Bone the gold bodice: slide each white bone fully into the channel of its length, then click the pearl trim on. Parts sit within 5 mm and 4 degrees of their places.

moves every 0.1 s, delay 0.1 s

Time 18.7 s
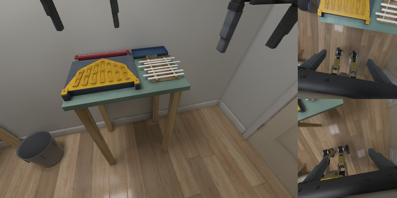C547 R550534323500600500599500516110e602486273 L464527333500600500599500516110e418485279 E491546

hold
B500500497
B500500488
B500500475
R501500500 L501500500 B500500462
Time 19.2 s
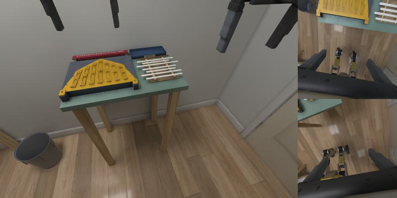C547 R550534323500600500599500516110e602486274 L464527333500600500599500516110e417485278 E491546

B500500451
R501500499 L501500500 B500500442
L501500500 B500500435
R501500500 B500500429
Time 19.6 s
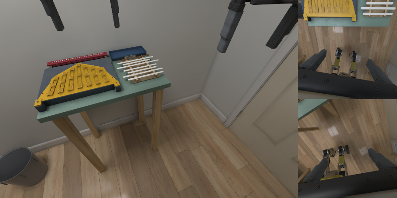C547 R550534322500600500599500516110e601486275 L464527333500600500599500516110e416485277 E491546

L501500500 B500500424
B500500422
B500500423
B500500426
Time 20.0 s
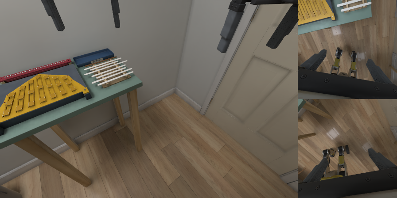C547 R550534323500600500599500516110e601486276 L464527333500600500599500516110e416485277 E491546

B500500430
B500500436
B500500444
L499500500 B500500455
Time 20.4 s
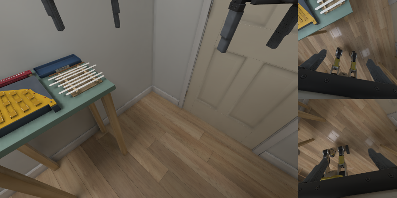C547 R550534323500600500599500516110e601486275 L464527333500600500599500516110e417485277 E491546

R499500500 B500500466
B500500478
L499500500 B501500490
R499500500 B508500498
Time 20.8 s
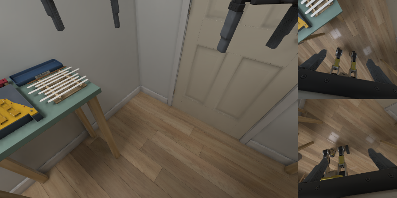C547 R550534323500600500599500516110e602486273 L464527333500600500599500516110e418485279 E490546

B522500501
L499501502 B538500501
B549500501
B552500501
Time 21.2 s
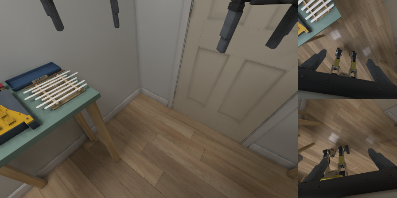C547 R550534323500600500599500516110e602486270 L464527333500600500599500516110e418485276 E491546

B547500500
B535500500
B519500500
B505500502
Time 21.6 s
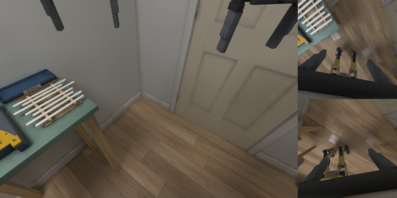C547 R550535323500600500599500516110e602486271 L464527333500600500599500516110e418485277 E491546

B498500508
R500499499 B497500516
B499500524
B501500531
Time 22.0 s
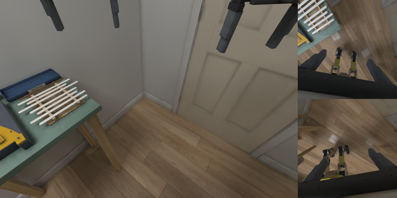C547 R550534323500600500599500516110e602486272 L464527333500600500599500516110e418485280 E490546

R499500501 L499500500 B501500539
B501500546
B500500553
L499500500 B500500559
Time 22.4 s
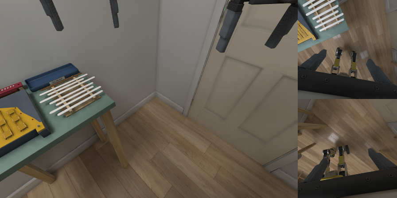C547 R550534323500600500599500516110e603485271 L464527333500600500599500516110e419485280 E491546

B500500564
R499500500 B500500569
B500500573
B500500577
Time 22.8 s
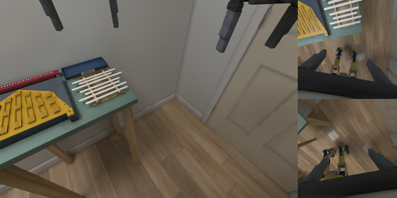C547 R550534323500600500599500516110e603485270 L463527333500600500599500516110e419485281 E491546

L500500499 B500500580
B500500582
B500500584
B500500585
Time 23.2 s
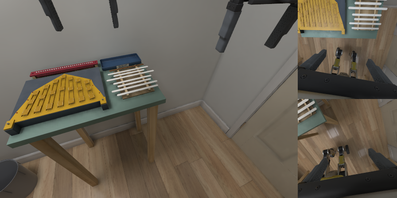C547 R550534323500600500599500516110e603485270 L463527333500600500599500516110e419485281 E491546

B500500584
B500500583
L500500500 B500500582
B500500579
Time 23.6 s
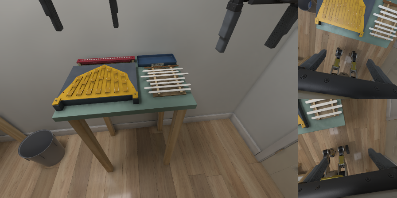C547 R550534323500600500599500516110e603485270 L463527333500600500599500516110e419485281 E491546

B500500576
B500500572
B500500568
B500500563
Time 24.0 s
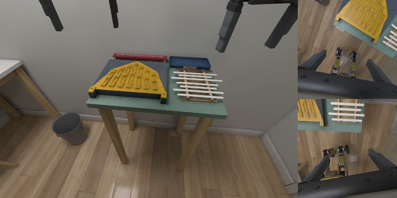C547 R550534323500600500599500516110e603485271 L463527333500600500599500516110e419485281 E491546

B500500557
B500500551
B500500544
R501500499 B500500537
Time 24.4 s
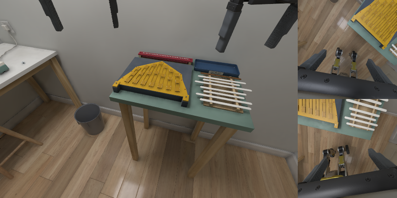C547 R550534323500600500599500516110e602485271 L463527333500600500599500516110e418485280 E491546

L501500500 B500500529
B500500522
B500500514
R501500500 L501500501 B500500506
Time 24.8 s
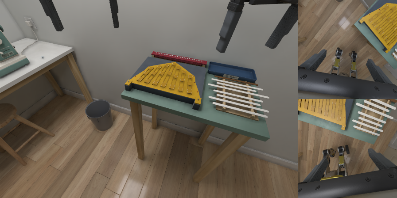C547 R550534323500600500599500516110e602485272 L463527333500600500599500516110e418485279 E491546

hold
hold
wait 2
E493498
E471493
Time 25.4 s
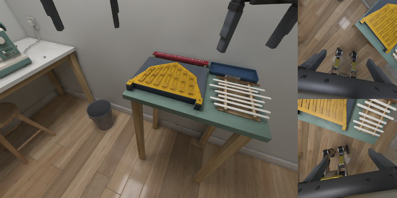C547 R550534323500600500599500516110e602486273 L464527333500600500599500516110e418485279 E491546

E442487
E422483
E422483
E445488
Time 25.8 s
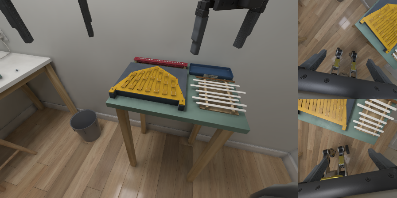C544 R532535331500600500594500534110e593486291 L446528325500600500594500534110e410486263 E480543

hold
hold
hold
hold
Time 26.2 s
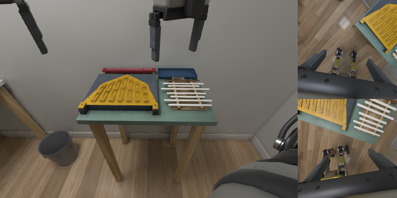C542 R513536335500600500586500551110e580487308 L429528313500600500586500551110e406487246 E469541

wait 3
R501500501500501500500
R503499503500503501500
R506498506501505501500
R510498509501508502500
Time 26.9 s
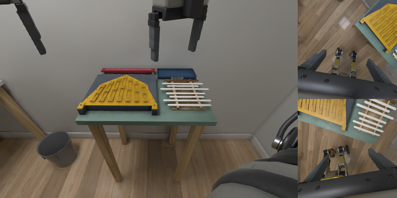C542 R514536336500600500587500550110e580487308 L429528313500600500586500552110e406487246 E469541

R514498511501511503500e512504494
R518497514500514504500e514505492
R521497516500517505500e516507491
R524499518500519506500e518510491
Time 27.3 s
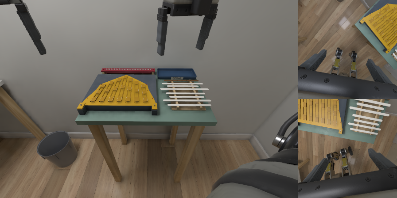C542 R519535341495600502593504536110e585489306 L429529313500600500586500552110e406487246 E469541

R528500519500521506500e520513491
R531502519499523507500e521516491
R532506519498525508500e521519491
R533510519496526508500e521522492
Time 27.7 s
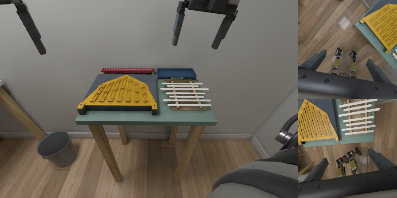C542 R531535348486599504599514505110e593495302 L429528313500600500586500552110e406487246 E469541

R533514518495526509500e520525493
R532518517494526509500e518528495
R529523516492526509500e516531497
R524528515490525509500
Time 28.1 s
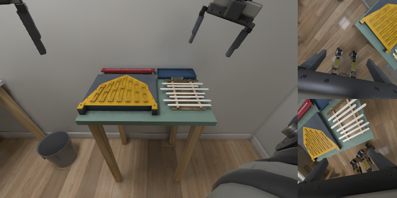C542 R545540356474596504591526466110e602506299 L429528313500600500586500552110e406487246 E469541

R518533514489524509500e509534504
R511536513488523508500e505534507
R504539512487521507500e501534510
R496540512486519505500e497534513
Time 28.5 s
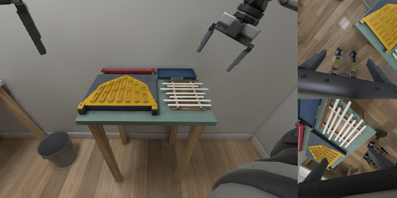C542 R553554362462592500568528432110e606521300 L429528313500600500586500552110e406487246 E469541

R488540511486517504500
R482539510486515502500e488529519 Le500500501
R476536509487513500500e485526521
R469533510487511499500e480521524
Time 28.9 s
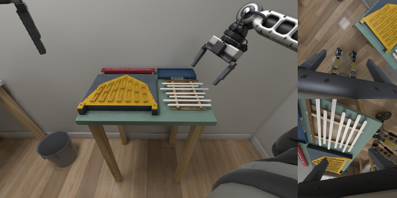C542 R549571367455589492547516413110e604534307 L429528313500600500586500552110e406487246 E469541

R467531508488510497500e477516525
R467524508491508494500e476511523
R467519508493507492500e474506523
R468514508494507491500e473501522
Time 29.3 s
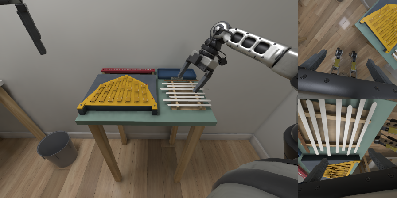C542 R536583371457589483533498406110e594542317 L429528313500600500586500552110e406487246 E469541

R471511508496507490500e473495521
R474507509499506489500e474490519
R476502510501506489500e474490517
R480499511502506489500e475489515
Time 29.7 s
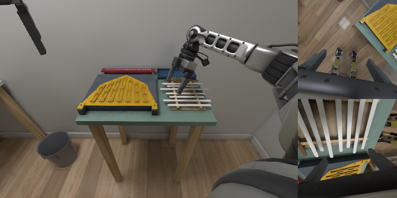C542 R523588374469593481522488403110e582540326 L429529313500600500586500552110e406487246 E469541

R484497511503506489500e477485513
R487494512504506489500e479484511
R490492512505506490500e480484508
R493491512506506491500e484485506
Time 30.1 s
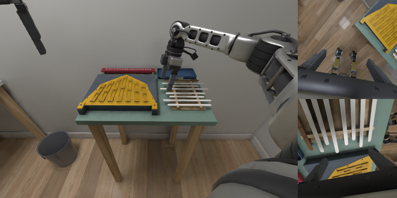C542 R515587379483598487512489401110e572534332 L429528313500600500586500552110e406487246 E469541

R495491511506505492500e485484505
R496491510505504493500e486486504
R497491509504504494500e489489502
R499492507504503495500e494491500
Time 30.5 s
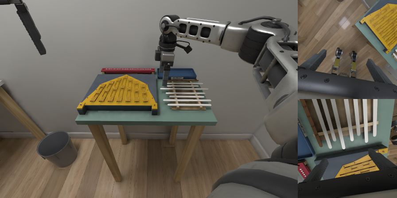C542 R513583384495600495503496400110e565528334 L429528313500600500586500552110e406487246 E469541

R500495504503502497500e497495500
R499497502e498497500
hold
R500499501
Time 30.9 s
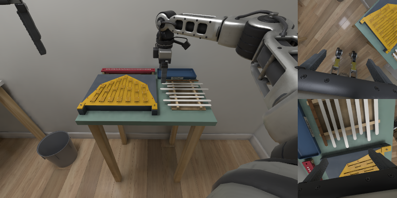C542 R512581386500600500499500400110e563525334 L429529313500600500586500552110e406487246 E469541

hold
hold
R500505500500500499460
R500510500501501499460
